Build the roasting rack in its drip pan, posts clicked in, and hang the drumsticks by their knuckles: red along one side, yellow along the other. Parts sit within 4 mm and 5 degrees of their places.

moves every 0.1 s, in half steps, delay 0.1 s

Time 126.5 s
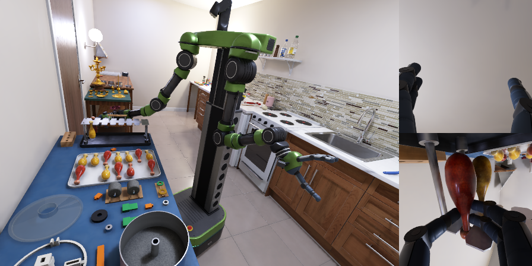C522 R333631547483502402598500483011t500485644i512515646m488510646e435590583 L614576375548492412504600493126t500575645i512426647m488426647e550602493

Rt500498500i500502500m500503500
Rt500497500i500503500m500504500
Rt500494500i500506500m500510500
Rt500494500
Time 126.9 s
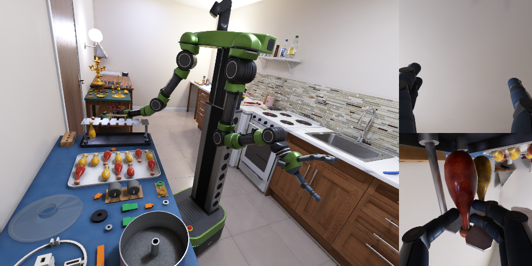C522 R333631547483501402598500483017t500481645i512518646m488514646e435590583 L614576376548492412504600493126t500575645i512426647m488426647e550602493

hold
Rm500504500
hold
R503498512t500500501m500501501
R504498534
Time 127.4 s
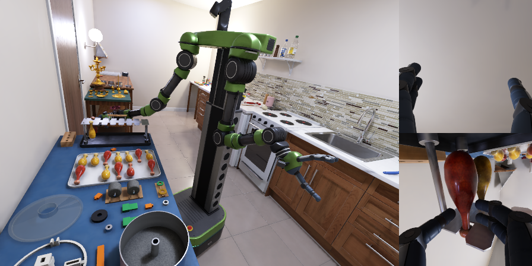C522 R333631547483502402598500483029t500476645i512523646m488522646e435590583 L614576375548492412504600493126t500575645i512426647m488426647e550602493

R500494560
R495490576502500502500
R487468577505500508500
R478434563515502519500
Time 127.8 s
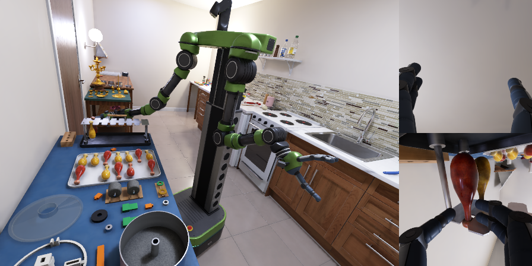C522 R333630554482502402598500482029t500476646i512523646m488523647e433589586 L614576375547492412504600493126t500575645i512426647m488426647e550602493

R478406537522504528500
R483388509528506534500
R499390478530510538500
R511396455530514538500
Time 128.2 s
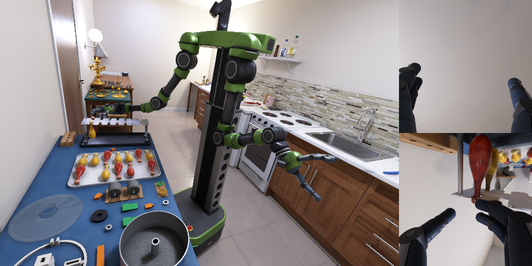C522 R329619562480509402597514482029t500476646i512523646m488523647e435590588 L614576376548492412504600493126t500575645i512426647m488426647e550602493

R525412433530516538500
R535424420528518538500
R548438409526520538500
R557448400526520538500
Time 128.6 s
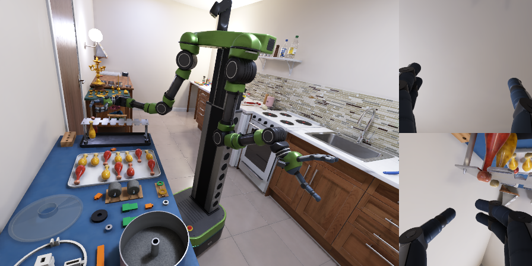C522 R331605553469521407590537479029t500476646i512523646m488523647e447596581 L614576376548492412504600493126t500575645i512426647m488426647e550602493

R567458392526520538500
R574464387526520538500
R582476383526520536500
R590488384526520534500
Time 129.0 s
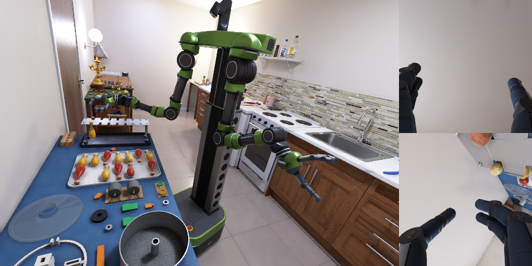C522 R340598536454526415578558476029t500476646i512523646m488523647e465600574 L614576375548492412504600493126t500575645i512426647m488426647e550602493

R598502388528518528500
R605516397531516520500
R612532411531514512500
R617546426534512504500
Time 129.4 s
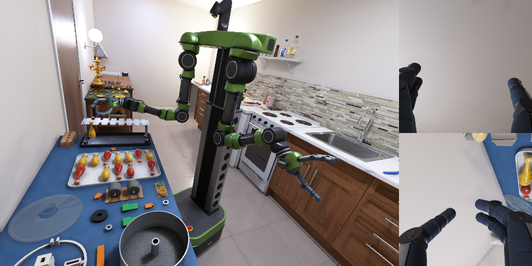C522 R354597518441530425564574479029t500476646i512523646m488523647e482602574 L614576375548492412504600493126t500575645i512426647m488426647e550602493

R620556440534508496500
R623562454537506490500
R625568466537502484500
R626572478538498478500
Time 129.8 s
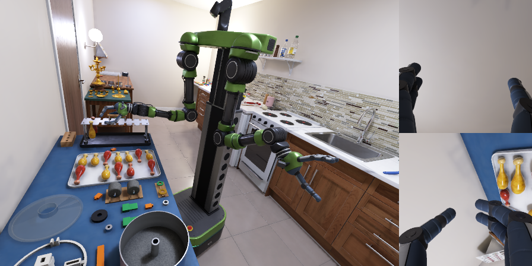C522 R373605507437543436563577489029t500476646i512523646m488523647e495600581 L614576375548492412504600493126t500575645i512426647m488426647e550602493

R625576486538494474500
R625576494538492472500
R622574502538490470500
R618572508538488468500
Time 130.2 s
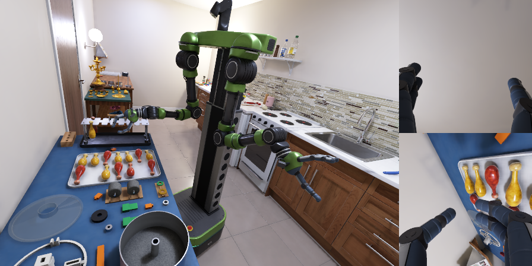C522 R392617504444563446572569505029t500476646i512523646m488523647e501597592 L614576375548492412504600493126t500575645i512426647m488426647e550602493

R613568512538488466500
R609564513538488466500
R607560517538488464500
R605558519536486464500
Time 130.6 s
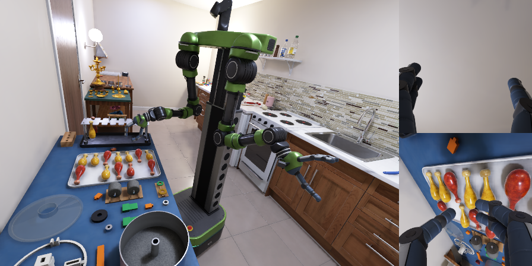C522 R411628506459581458582553522029t500476646i512523646m488523647e501595601 L614576375548492412504600493126t500575645i512426647m488426647e550602493

R599554519534486466500
R591550518532488468500
R577542517528490474500
R561534514524492478500
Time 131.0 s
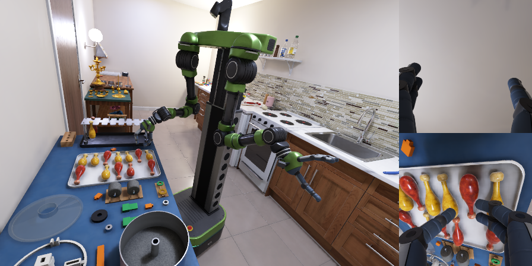C522 R427638509478594473588531536029t500476646i512523646m488523647e497594606 L614576375548492412504600493126t500575645i512426647m488426647e550602493

R541524511515494485500
R524514506509496491500
hold
hold
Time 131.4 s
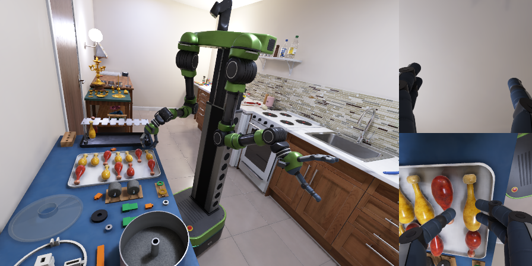C522 R436642511488598483589519542029t500476646i512523646m488523647e495594606 L614576375548492412504600493126t500575645i512426647m488426647e550602493

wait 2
R500498502
hold
R502508502t500503499m500498499
R502524504t500508497i500496499m500494498
R502540506500502500500t500503499i500499500m500498499
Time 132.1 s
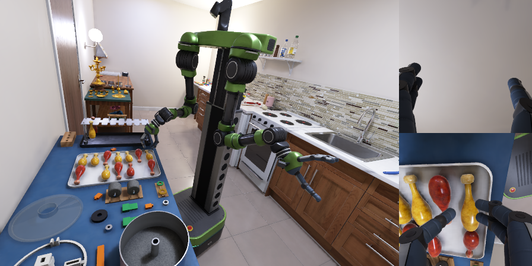C522 R436643511489598483589518543029t500477646i512523646m488523647e494594606 L614576375548492412504600493126t500575645i512426647m488426647e550602493

R500550504t500506498i500495499m500495499
R500552502t500496502i500500501m500502501
R498548500
R498536498
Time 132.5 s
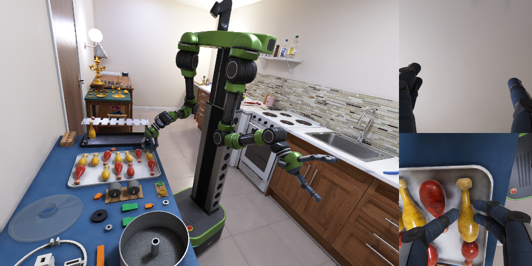C522 R436650512488598483589518542019t500482644i512520646m488518646e495594606 L614576375548492412504600493126t500575645i512426647m488426647e550602493

Rt500498500
hold
hold
hold
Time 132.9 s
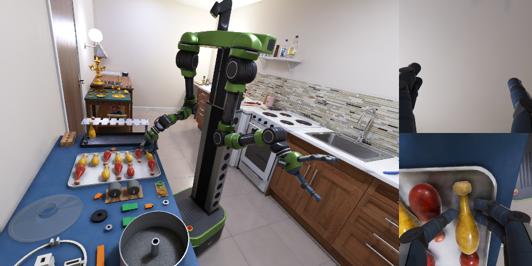C522 R436654511489598483589518542026t500478645i512521647m488521647e494594606 L614576375548492412504600493126t500575645i512426647m488426647e550602493

hold
hold
R498500502
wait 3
Rt500504500i500496500m500496500
Rt500505500i500495500m500495500
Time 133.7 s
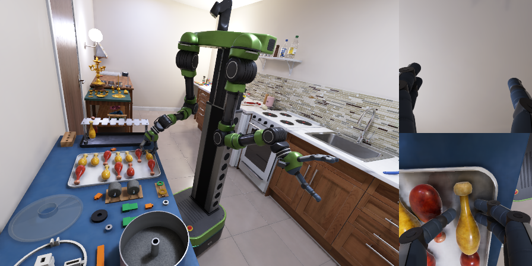C522 R436654511488598483589518542026t500478645i512521647m488521647e494594606 L614576375548492412504600493126t500575645i512426647m488426647e550602493

Ri500495500m500495500
Rt500505500i500495500m500495500
Rt500505500i500495500m500499500
Rt500499500i500495500
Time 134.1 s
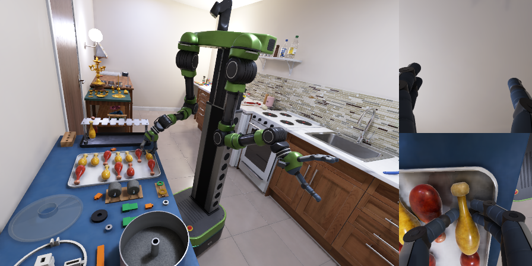C522 R436654511488598483589518542016t500483646i512515647m488517647e494594606 L614576375548492412504600493126t500575645i512426647m488426647e550602493

Ri500495500
Rt500498500i500495500
Ri500494500
Ri500494500
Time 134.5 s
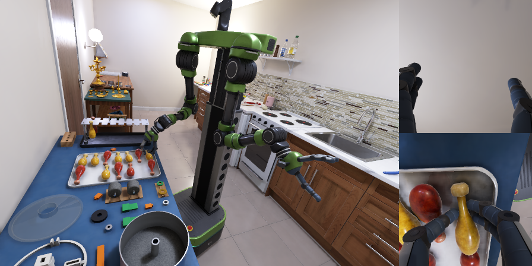C522 R436654511488598483589518542015t500482646i512510647m488517647e494594606 L614576375548492412504600493126t500575645i512426647m488426647e550602493

Rt500506498i500497498m500496498
Rt500514494i500492495m500490496
Rt500521490i500487492m500485494
Rt500521490i500484492m500484494
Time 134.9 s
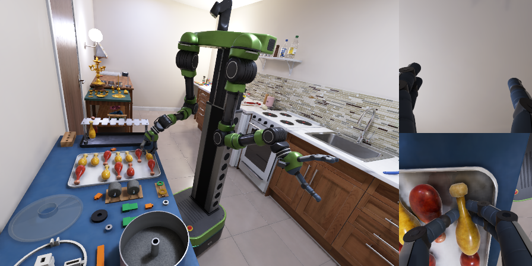C522 R436654511488598483589518542011t500484645i512508646m488515646e494594606 L614576375548492412504600493126t500575645i512426647m488426647e550602493

Rm500484494
Rt500519492
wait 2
R500472500
R496444500
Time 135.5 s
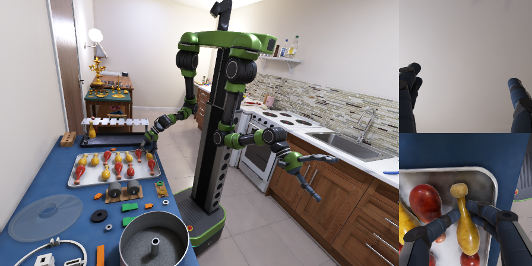C522 R436654511488598483589518542009t500485644i512508646m488515646e494594606 L614576375548492412504600493126t500575645i512426647m488426647e550602493

R482418499510500505500
R462408499521502509500
R442418496533502516500t500520490i500483491m500482492
R428434497541502521500
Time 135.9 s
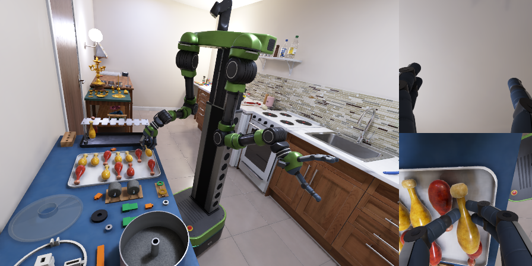C522 R433644511486598487589518543009t500485644i512508646m488515646e494595603 L614576375548492412504600493126t500575645i512426647m488426647e550602493

R422450495545504523500
R420460495547504523500
R418468495549504523500
R418472495549504523500
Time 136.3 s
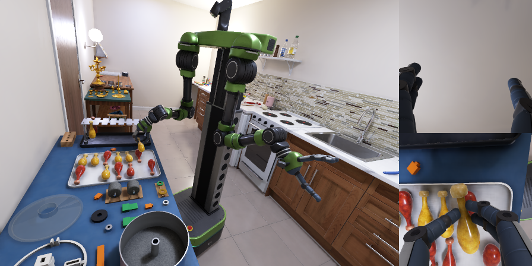C522 R421635511475596510587518545009t500485644i512507646m488515646e487600590 L614576375547492412504600493126t500575645i512426647m488426647e550602493

R416474494549504523500
R416476494547506523500
R414478496547506521500
R414480496547506521500
